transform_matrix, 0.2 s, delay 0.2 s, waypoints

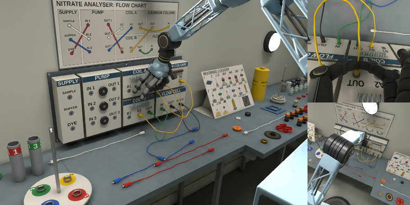R 898 -155 235, 33 -2 -94, 5 100 -1, 0, tips 0 -13 159, 30 102 173, 0 6 161, -30 103 172. Base. Camera 13 701 652, 67 -65 -37, -68 -73 3
matrix: -0.942 0.047 0.332 0.898 0.043 0.999 -0.021 -0.155 -0.333 -0.006 -0.943 0.235; gripper: 0.000; thumb: 0.000 -0.013 0.159; index: 0.030 0.102 0.173; middle: 0.000 0.006 0.161; ring: -0.030 0.103 0.172
base: 0.000 0.000 0.000

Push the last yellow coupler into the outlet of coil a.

matrix: -0.950 0.030 0.312 0.911 0.027 1.000 -0.017 -0.155 -0.312 -0.008 -0.950 0.240; thumb: 0.000 -0.008 0.156; index: 0.030 0.116 0.164; middle: 0.000 0.000 0.157; ring: -0.030 0.116 0.164
base: 0.000 0.000 0.001
